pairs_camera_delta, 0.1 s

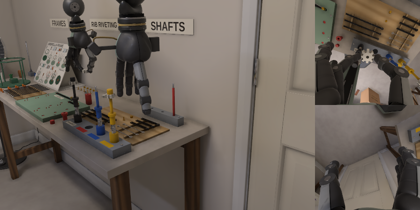R -48 -18 662, 4 95 32, -33 -29 90, 126, tips 0 -75 145, 23 74 147, 0 74 147, -23 74 147. L -286 -146 1150, 8 91 40, 85 14 -51, 26, tips 0 23 145, 23 -78 145, 0 -21 146, -23 -79 145. Base. Camera 465, -4 -95 -32

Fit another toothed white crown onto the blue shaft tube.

R: position x=+0 y=+1 z=+0 | L: position x=+15 y=+9 z=-50 rotation rx=-0.3 ry=+0.1 rz=-0.1 grip=-15 thumb thumb_x=+0 thumb_y=-12 thumb_z=-4 index index_x=+0 index_y=+0 index_z=+0 middle middle_x=+0 middle_y=+18 middle_z=-7 ring ring_x=+0 ring_y=+0 ring_z=+0 | base forward=+0 left=+0 turn_left=+0.0
